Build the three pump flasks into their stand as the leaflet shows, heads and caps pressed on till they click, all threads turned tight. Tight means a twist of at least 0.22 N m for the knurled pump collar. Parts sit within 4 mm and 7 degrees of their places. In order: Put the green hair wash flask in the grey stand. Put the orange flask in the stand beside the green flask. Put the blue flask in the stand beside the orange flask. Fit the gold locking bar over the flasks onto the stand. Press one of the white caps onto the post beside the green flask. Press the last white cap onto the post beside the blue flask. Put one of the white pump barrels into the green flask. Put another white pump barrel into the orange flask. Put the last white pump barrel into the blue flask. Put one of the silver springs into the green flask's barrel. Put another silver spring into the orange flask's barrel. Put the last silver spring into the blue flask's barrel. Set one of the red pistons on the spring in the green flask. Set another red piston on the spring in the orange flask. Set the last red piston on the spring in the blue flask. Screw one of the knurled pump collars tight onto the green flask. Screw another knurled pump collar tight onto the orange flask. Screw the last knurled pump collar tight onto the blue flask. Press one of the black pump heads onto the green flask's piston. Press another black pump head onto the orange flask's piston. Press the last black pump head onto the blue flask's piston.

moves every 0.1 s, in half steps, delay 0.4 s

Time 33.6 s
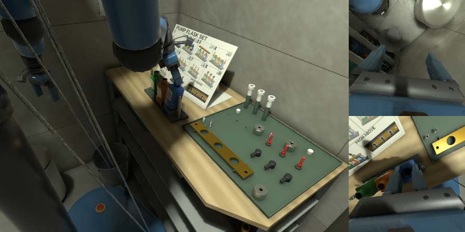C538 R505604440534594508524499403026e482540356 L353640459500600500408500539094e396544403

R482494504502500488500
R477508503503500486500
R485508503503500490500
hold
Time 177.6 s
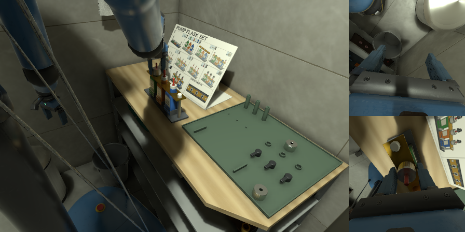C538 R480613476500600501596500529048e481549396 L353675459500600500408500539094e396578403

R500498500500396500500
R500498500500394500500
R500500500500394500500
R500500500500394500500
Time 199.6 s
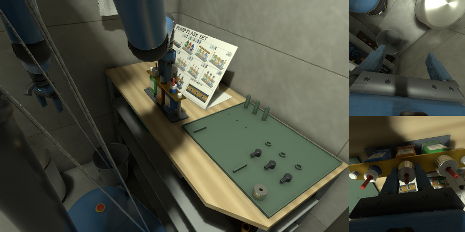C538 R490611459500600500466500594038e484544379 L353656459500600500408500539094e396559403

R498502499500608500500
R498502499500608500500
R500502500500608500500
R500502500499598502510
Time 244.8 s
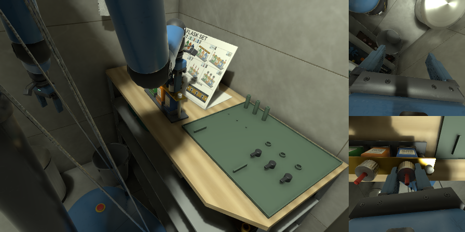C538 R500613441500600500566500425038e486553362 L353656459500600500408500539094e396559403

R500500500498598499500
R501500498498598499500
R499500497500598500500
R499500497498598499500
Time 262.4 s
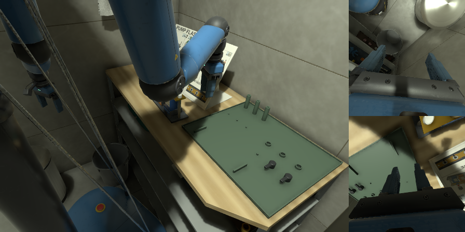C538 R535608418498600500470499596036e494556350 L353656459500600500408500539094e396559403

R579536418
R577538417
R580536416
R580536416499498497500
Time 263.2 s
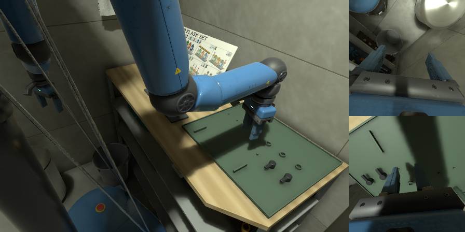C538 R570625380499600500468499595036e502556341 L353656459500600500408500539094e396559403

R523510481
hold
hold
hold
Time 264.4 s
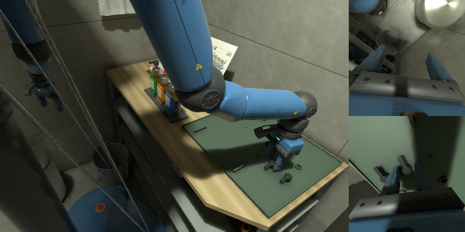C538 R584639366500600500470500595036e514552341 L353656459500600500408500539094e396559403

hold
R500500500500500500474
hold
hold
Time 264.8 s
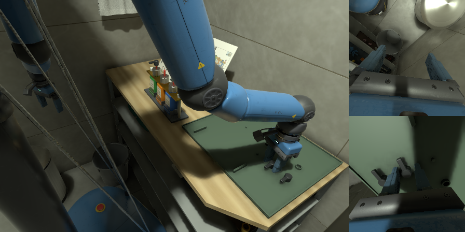C538 R584641366500600500470500595036e514552341 L353656459500600500408500539094e396559403

hold
hold
hold
hold
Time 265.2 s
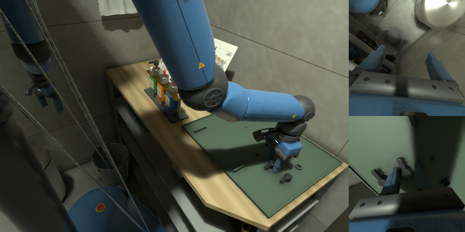C538 R584641366500600500470500595026e514552341 L353656459500600500408500539094e396559403

hold
R499476502
R492450507
R471436527
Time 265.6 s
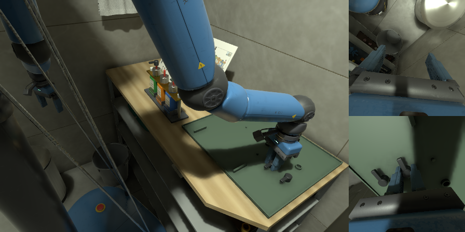C538 R584641366500600500470500595021e514552341 L353656459500600500408500539094e396559403

R450430552
R434438568
R425450579499502502500
R420460584
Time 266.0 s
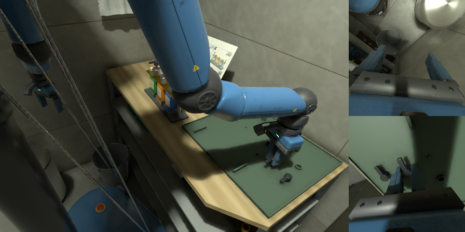C538 R581631369500600500470500596021e509554340 L353656459500600500408500539094e396559403

R419464585
R419466585
R417468586501502503500
R417468586
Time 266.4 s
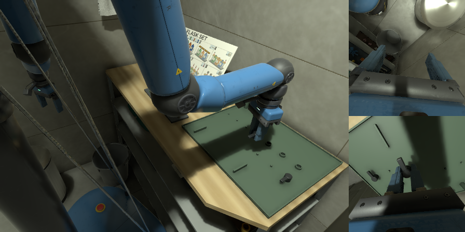C538 R565619386500600499471501596021e499556341 L353656459500600500408500539094e396559403

R418466587
R418466587
R419466585
R418466584501502503500
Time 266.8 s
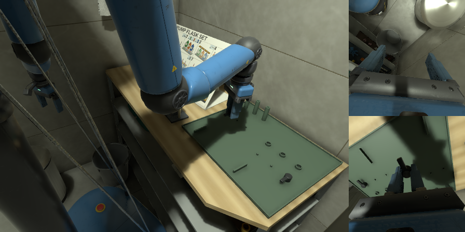C538 R548612404500600499472501596021e495557345 L353656459500600500408500539094e396559403

R417466586
R417466586
R419466585
R425470579
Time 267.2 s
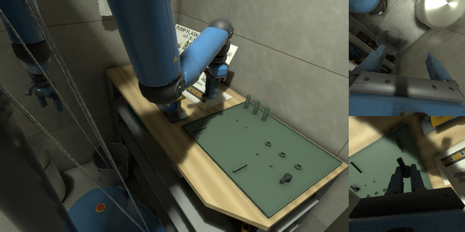C538 R530605423499600499473501596021e493555353 L353656459500600500408500539094e396559403

R431476573
R430484575501502503500
R427490576
R438494564
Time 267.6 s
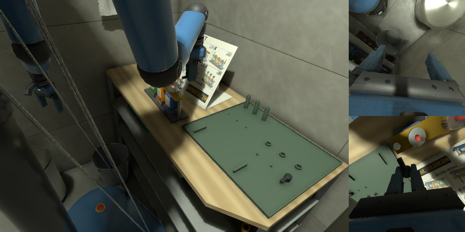C538 R512597441499600499473501596021e491551366 L353656459500600500408500539094e396559403

R456496544
R478496522
R494498506
hold
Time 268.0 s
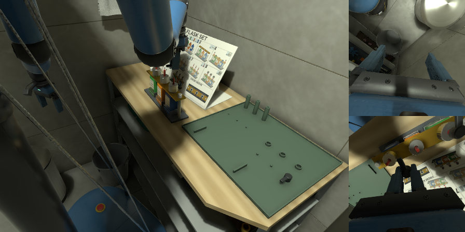C538 R497595457498600499474501597021e488544379 L353656459500600500408500539094e396559403

hold
hold
hold
R492504498
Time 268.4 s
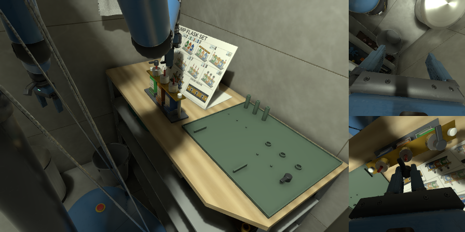C538 R494595460498600499474500597021e487543381 L353656459500600500408500539094e396559403

R486508497
R484510496500498500500
R484512496
R489512499
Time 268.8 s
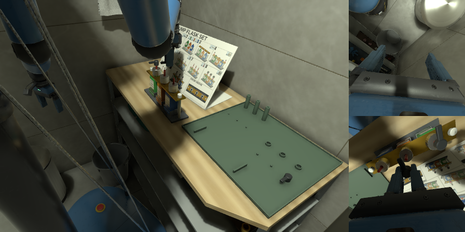C538 R494595460498600499474500597021e486543381 L353656459500600500408500539094e396559403

R496512500
R498512499
R498514499
R500516500
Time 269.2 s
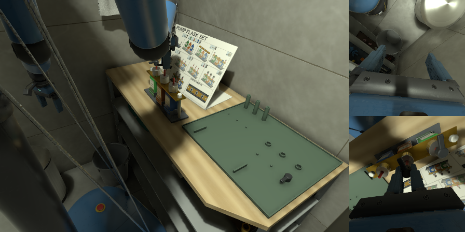C538 R490598459498600499473500596021e485544380 L353656459500600500408500539094e396559403

R500518500
R501522498
R501526498
R501524498
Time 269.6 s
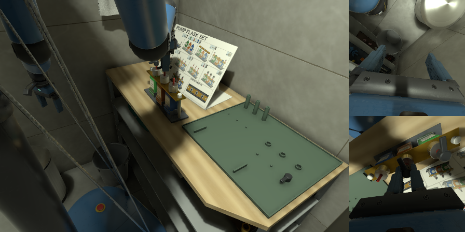C538 R490601459498600500473500596021e485544380 L353656459500600500408500539094e396559403

R501514498
R502508497
R502500497
R501492498
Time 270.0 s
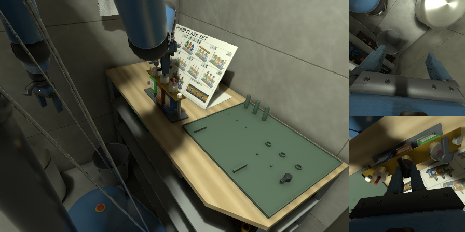C538 R490603460498600500473499596021e485543380 L353656459500600500408500539094e396559403

R500488500
hold
hold
R500500500
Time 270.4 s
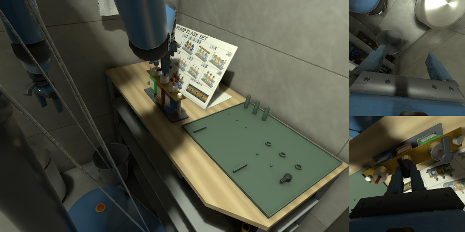C538 R490602459498600499473500596021e485544380 L353656459500600500408500539094e396559403

R500504500500500500511
R498504499
hold
R501502498
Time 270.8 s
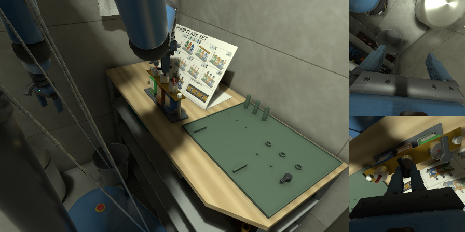C538 R490602459498600499473500596021e485544380 L353656459500600500408500539094e396559403

R501496498
R500468500
R504442498500500500504
R518442480
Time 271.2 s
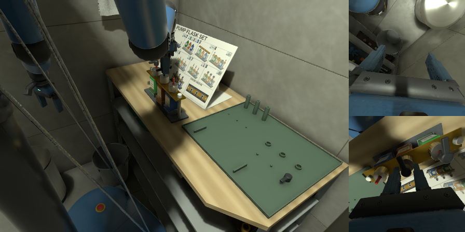C538 R490602459498600499473500596032e485544380 L353656459500600500408500539094e396559403

R537460459500500500500
R560486435
R579510418
R585526410
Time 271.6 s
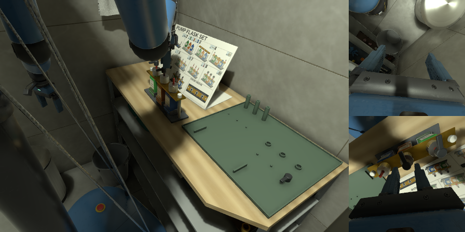C538 R492593458498600500473500596036e486544379 L353656459500600500408500539094e396559403

R584534409
R583538411
R584538412499502497500
R584538412
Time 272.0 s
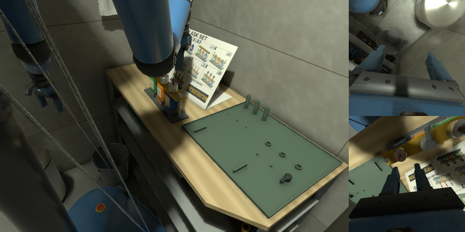C538 R508593441498600500473499596036e490551365 L353656459500600500408500539094e396559403

R583538411
R583538411
R583538411
R583538414
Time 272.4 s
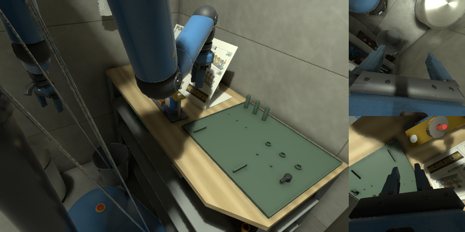C538 R526601422498600500474499596036e492556351 L353656459500600500408500539094e396559403

R583538414
R584538412499502497500
R583538411
R583536411
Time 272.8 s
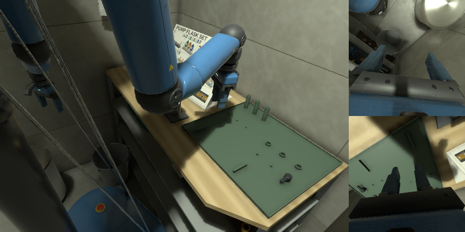C538 R545610402498600500474499596036e493557343 L353656459500600500408500539094e396559403

R584536412
R586538413
R584538412499500497500
R583538414
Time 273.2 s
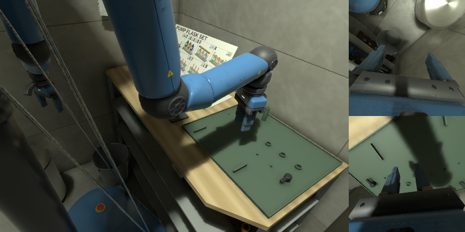C538 R563618383498600500475499597036e497557339 L353656459500600500408500539094e396559403

R578536420
R562530436
R544524456
R524512477
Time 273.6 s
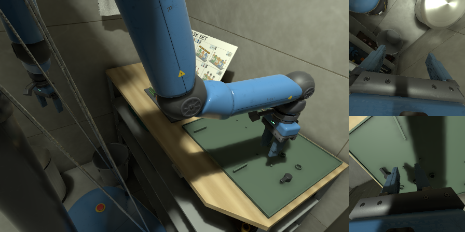C538 R581627364499600501475499597036e507555338 L353656459500600500408500539094e396559403

hold
hold
hold
R500516500500496500500
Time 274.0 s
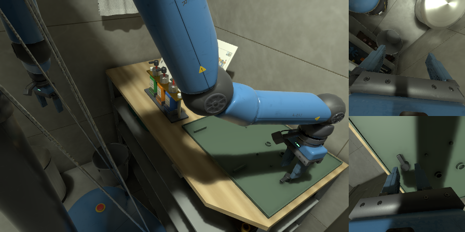C538 R591632353499600500474499597036e517552337 L353656459500600500408500539094e396559403

R500532500500492500500
R500536500
R500532500
R500520500
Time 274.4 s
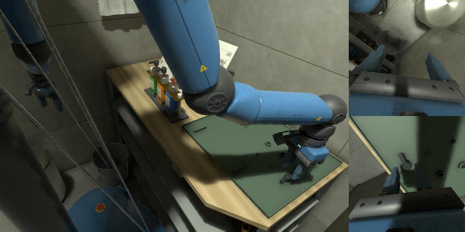C538 R591633353500600500473500596036e517551337 L353656459500600500408500539094e396559403

R500510500
hold
hold
R500500500500500500474
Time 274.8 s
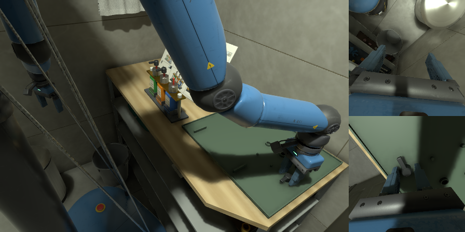C538 R591640353499600500471500596036e520550338 L353656459500600500408500539094e396559403

hold
hold
hold
hold
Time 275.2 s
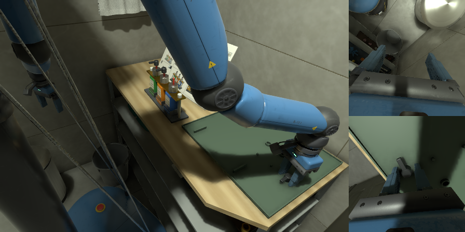C538 R591641353500600500471500596036e520550338 L353656459500600500408500539094e396559403

hold
hold
hold
R497474501
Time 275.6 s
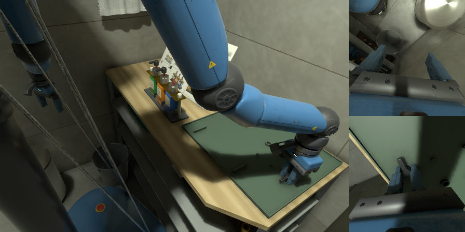C538 R591641354500600500471500596021e520550338 L353656459500600500408500539094e396559403

R491448508
R469436531
R446432554
R428438574
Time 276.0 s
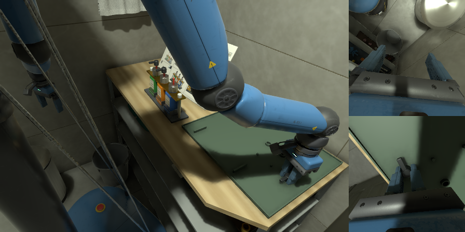C538 R591638354500600500471500596021e519550338 L353656459500600500408500539094e396559403

R419450583
R415462585
R414468587501502503500
R415468590
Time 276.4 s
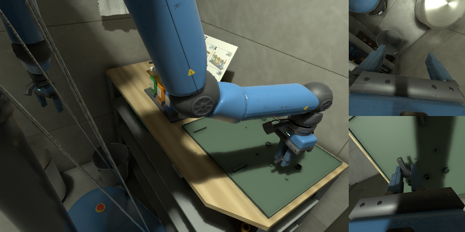C538 R581624364500600500471500596021e506555338 L353656459500600500408500539094e396559403

R413468589
R413468589
R413468589501502503500
R413468589
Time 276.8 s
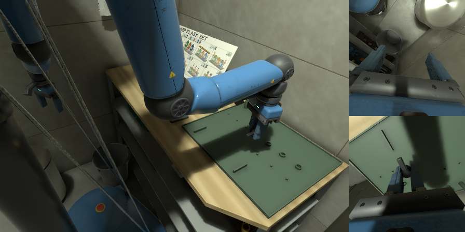C538 R562616383500600500472500596021e496557339 L353656459500600500408500539094e396559403

R415468590
R413468589
R413468589501502503500
R415466590
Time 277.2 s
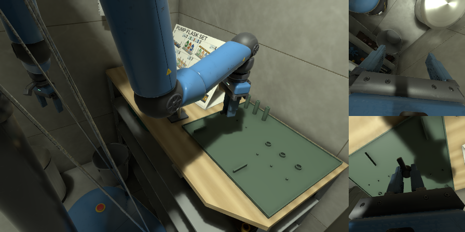C538 R544609403500600500473500596021e492557342 L353656459500600500408500539094e396559403

R414466587
R414468587
R419472583
R435478566499502502500
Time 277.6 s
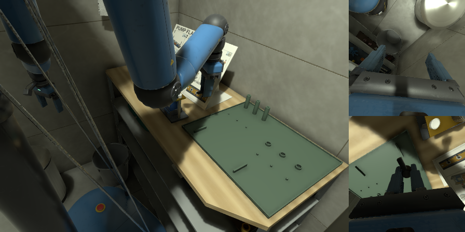C538 R525602422499600500474500597021e491556351 L353656459500600500408500539094e396559403

R454486548
R477494524
R493498505502500501500
hold
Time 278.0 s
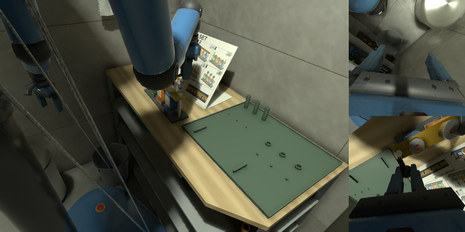C538 R508596439499600499474501597021e489552364 L353656459500600500408500539094e396559403

hold
hold
hold
R491504500
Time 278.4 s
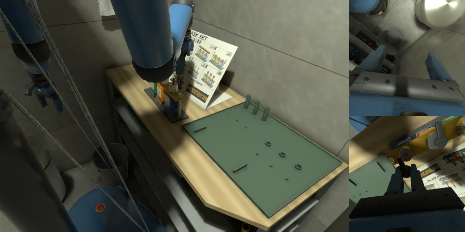C538 R505595442498600500475500597021e489551366 L353656459500600500408500539094e396559403

R483506497
R482508495
R484512496
R488514498
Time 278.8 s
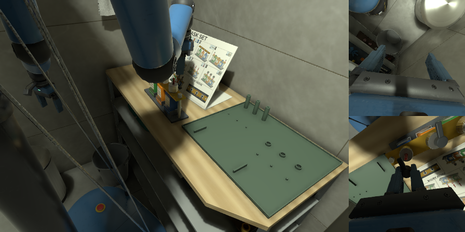C538 R504595442498600500475500597021e489551366 L353656459500600500408500539094e396559403

R494514499
R498512499
R500512500
R500516500500498500500
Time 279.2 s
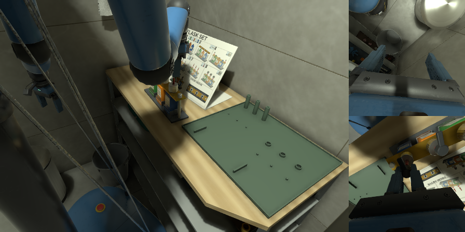C538 R500598441498600499475500597021e487552364 L353656459500600500408500539094e396559403

R498520499
R498522499
R501526498
R501524498
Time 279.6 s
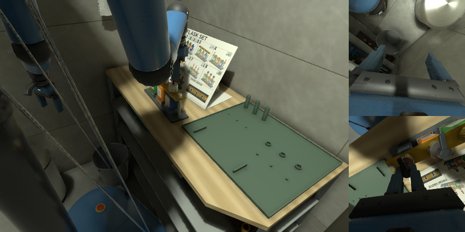C538 R500601441498600500474500597021e487552364 L353656459500600500408500539094e396559403

R501514498
R502508497
R500498496
R499492497
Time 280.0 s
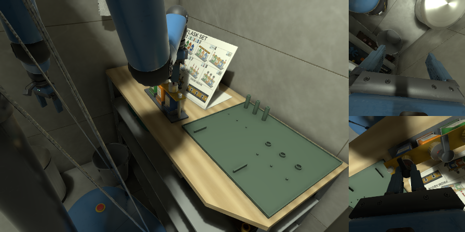C538 R500603442498600500474500597021e487552364 L353656459500600500408500539094e396559403

R500488500
hold
hold
R500500500
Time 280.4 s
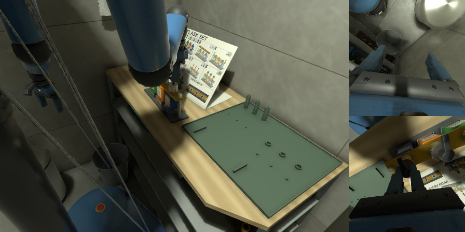C538 R500602441498600499474500597021e487552363 L353656459500600500408500539094e396559403

R500506500500500500511
hold
hold
hold
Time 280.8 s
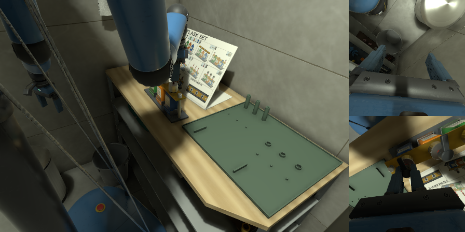C538 R500602441498600499474500597021e487552363 L353656459500600500408500539094e396559403

hold
hold
R500496500
R500474500
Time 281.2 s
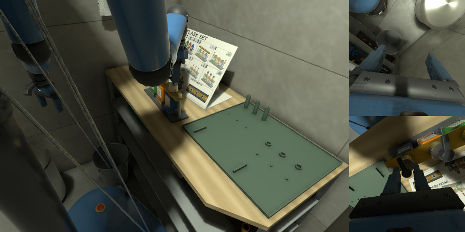C538 R500602441498600499474500597032e487552363 L353656459500600500408500539094e396559403

R499448502500500500518
R491436516
R482434531
R469440554
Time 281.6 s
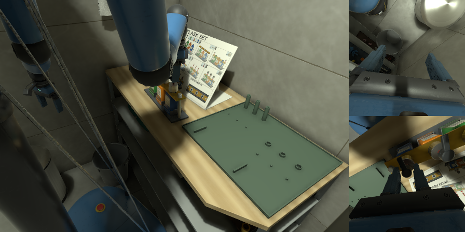C538 R500600441498600499474500597032e487552364 L353656459500600500408500539094e396559403

R459450573
R454460582
R457470579
R467478562
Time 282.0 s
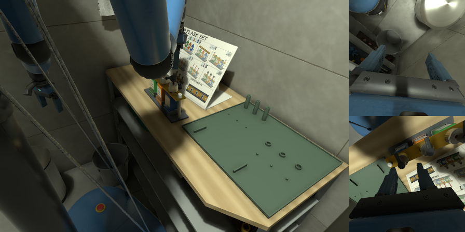C538 R496586448498600499474500597050e487548372 L353656459500600500408500539094e396559403

R476486542
R488494521
hold
hold
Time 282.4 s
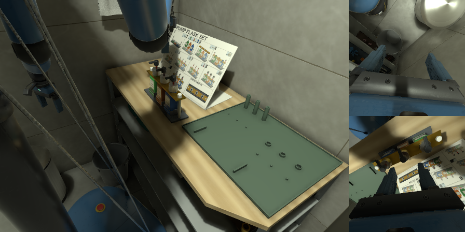C538 R487579465498600499474501597050e484538388 L353656459500600500408500539094e396559403

hold
hold
hold
hold
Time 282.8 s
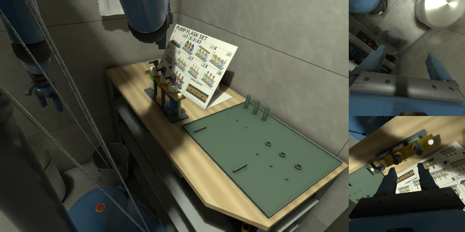C538 R486578467498600499474500597050e483536390 L353656459500600500408500539094e396559403

hold
hold
hold
hold
